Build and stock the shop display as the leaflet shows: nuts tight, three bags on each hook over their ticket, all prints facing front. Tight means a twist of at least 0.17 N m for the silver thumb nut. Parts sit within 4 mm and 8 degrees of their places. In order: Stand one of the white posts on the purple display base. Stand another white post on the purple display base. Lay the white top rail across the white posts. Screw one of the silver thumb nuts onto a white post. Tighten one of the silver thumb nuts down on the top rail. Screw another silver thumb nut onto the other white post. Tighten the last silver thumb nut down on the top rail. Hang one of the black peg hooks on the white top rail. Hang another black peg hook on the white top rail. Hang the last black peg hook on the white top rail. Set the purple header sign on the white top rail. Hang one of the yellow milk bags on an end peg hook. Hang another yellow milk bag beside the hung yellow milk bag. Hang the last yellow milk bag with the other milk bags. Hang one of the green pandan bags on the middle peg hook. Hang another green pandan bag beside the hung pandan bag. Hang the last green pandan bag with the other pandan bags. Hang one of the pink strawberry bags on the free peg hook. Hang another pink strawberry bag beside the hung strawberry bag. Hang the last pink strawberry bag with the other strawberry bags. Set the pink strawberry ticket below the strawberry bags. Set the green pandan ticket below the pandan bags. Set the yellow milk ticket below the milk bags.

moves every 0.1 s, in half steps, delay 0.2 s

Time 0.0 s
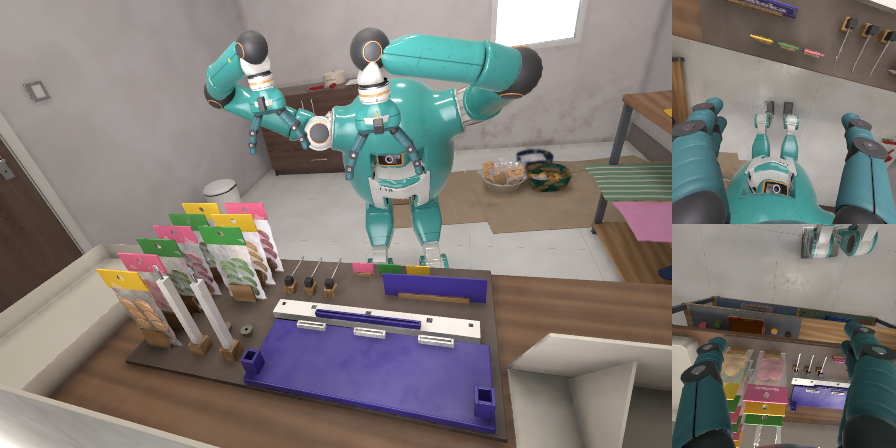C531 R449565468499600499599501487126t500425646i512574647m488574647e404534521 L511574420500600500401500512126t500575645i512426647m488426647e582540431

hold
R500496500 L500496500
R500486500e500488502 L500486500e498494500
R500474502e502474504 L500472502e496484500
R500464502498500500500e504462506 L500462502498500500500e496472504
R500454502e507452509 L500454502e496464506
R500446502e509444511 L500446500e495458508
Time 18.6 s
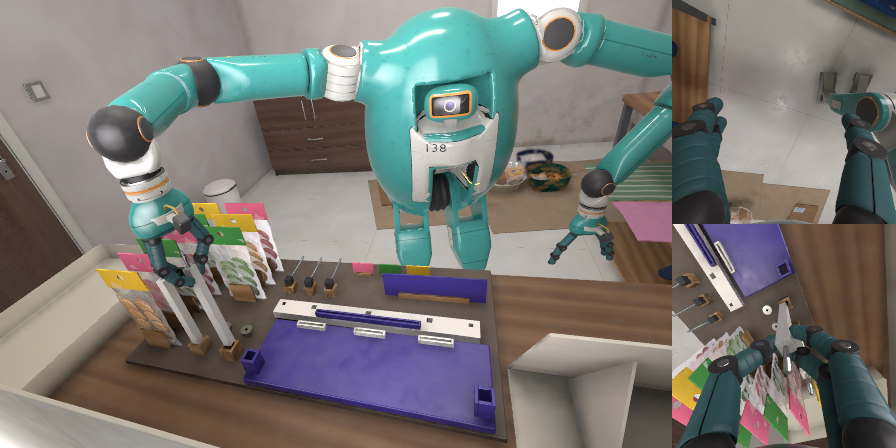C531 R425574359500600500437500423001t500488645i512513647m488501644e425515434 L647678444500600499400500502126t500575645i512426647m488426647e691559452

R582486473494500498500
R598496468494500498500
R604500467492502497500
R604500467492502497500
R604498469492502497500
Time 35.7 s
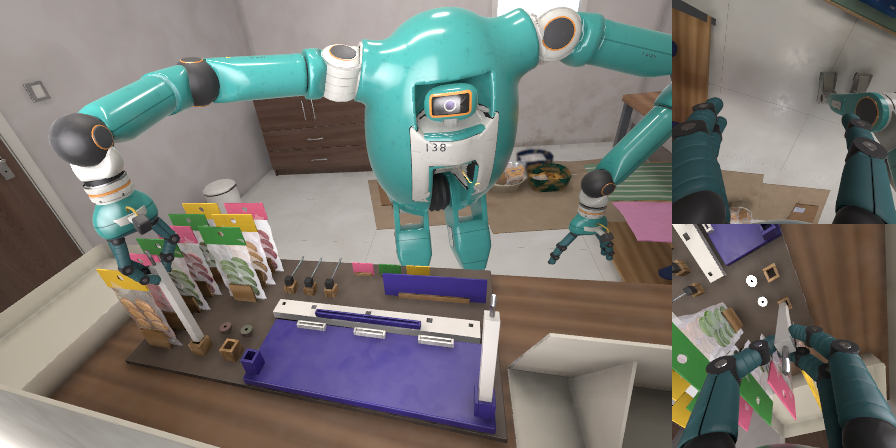C531 R407577364500600500437500422001t500488644i512513647m488500643e423516438 L647678444500600499400500502126t500575645i512426647m488426647e691559452

R567484480480504493500i500478489
R580496479478504493500i500477489
R578500479478504493500
R565504480482504493500
R551506483488502495500
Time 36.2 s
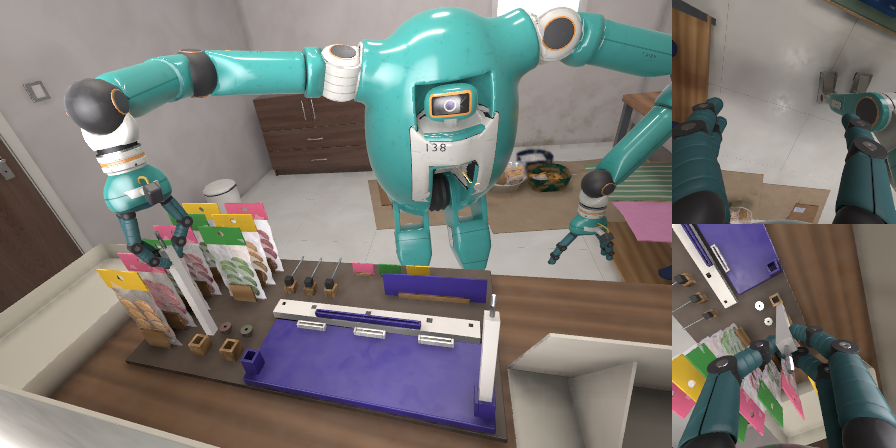C531 R420569361503599487435492425000t500489644i512513647m488498643e421513443 L647678444500600499400500502126t500575645i512426647m488426647e691559452

R539510485494502498500
R531512486496502498500e503498492
R525512488
R519510491i500476488m500495498
R510506495
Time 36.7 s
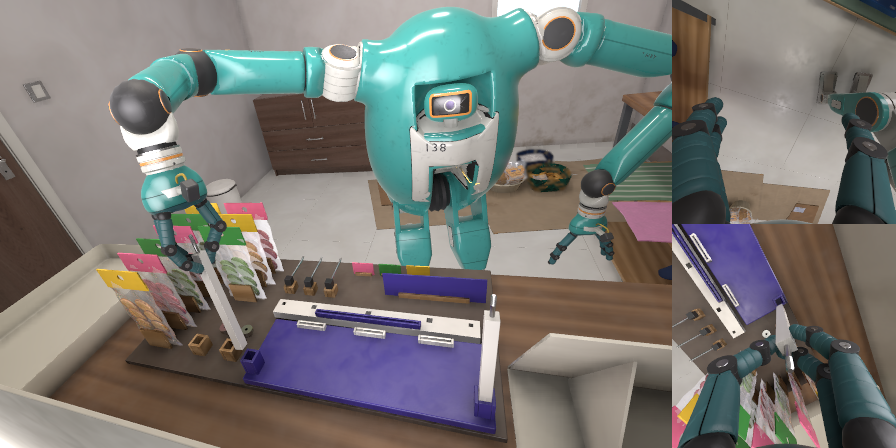C531 R433571356507597477432488427000t500489644i512513647m488498643e421513444 L647678445500600500400500502126t500575645i512426647m488426647e691559452

hold
R500500500498500500500
hold
hold
hold
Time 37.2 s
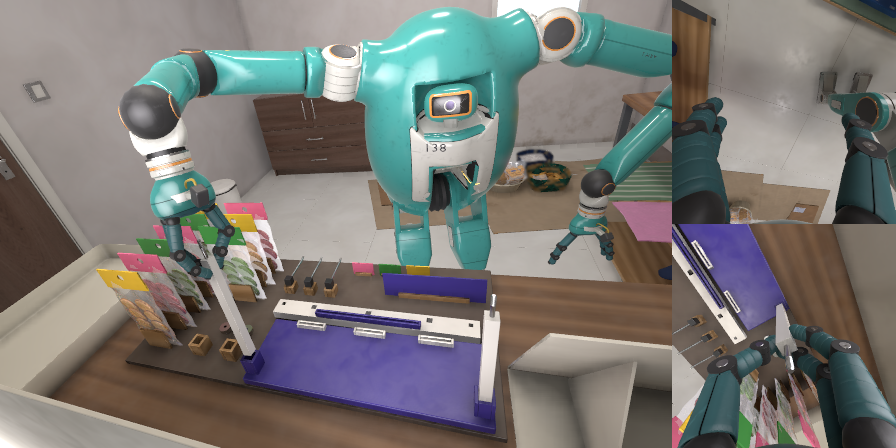C531 R436572355507597476432487427000t500488644i512513647m488498643e422513443 L647678444500600499400500502126t500575645i512426647m488426647e691559452

R498504500500498500500
R498506498500496500500
R498506498500496500500
R498504500500496500500m500496498
R498502504
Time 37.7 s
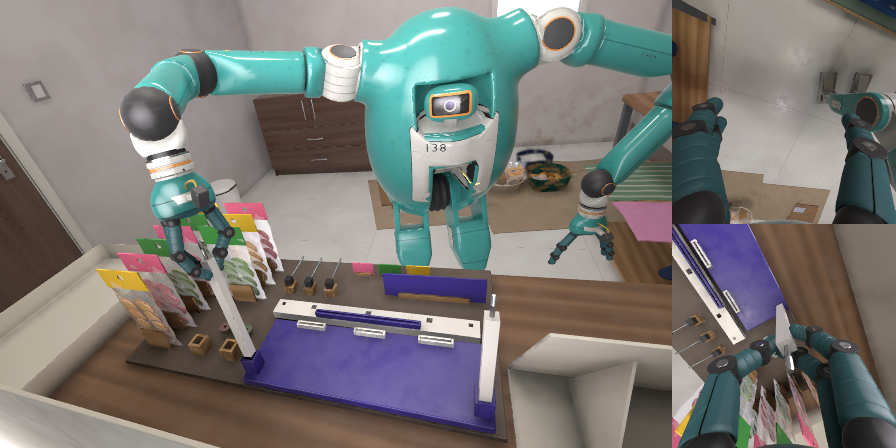C531 R436573355507597476434487426000t500488644i512513647m488498643e422513442 L647678444500600499400500502126t500575645i512426647m488426647e691559452

R498500506
R498500506
hold
R500502498502500502500
R503502492506500502500i500475487m500497499
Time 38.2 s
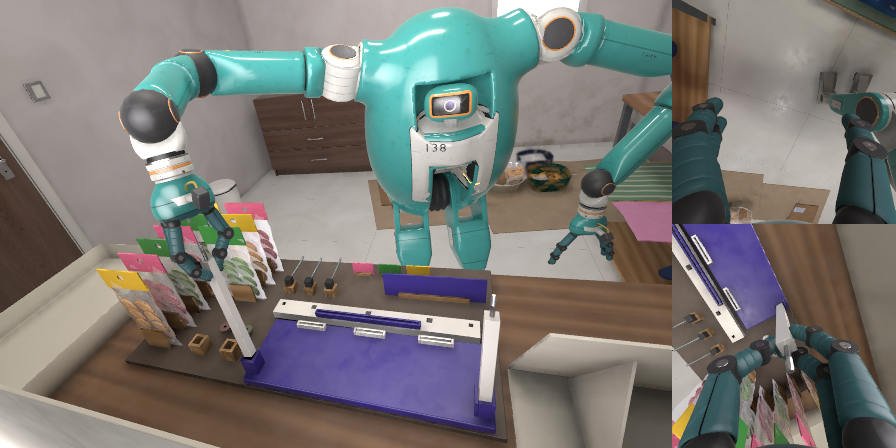C531 R435574356507597476435487425000t500488644i512513647m488498643e421513443 L647678444500600499400500502126t500575645i512426647m488426647e691559452

R505502490506500502500
R507502490506500504500
R505502490506500504500
R507502488506500502500
R507502490506500502500
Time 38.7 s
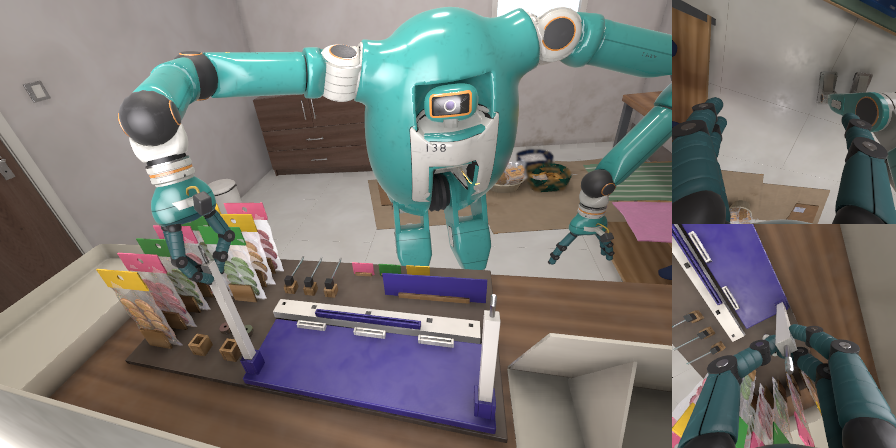C531 R436574354505598481435488425000t500488644i512513647m488498644e423515438 L647678444500600499400500502126t500575645i512426647m488426647e691559452

R505502490506500502500
R505502490506500504500
R505504490506500504500
R505504490506500502500
R505504490506500502500
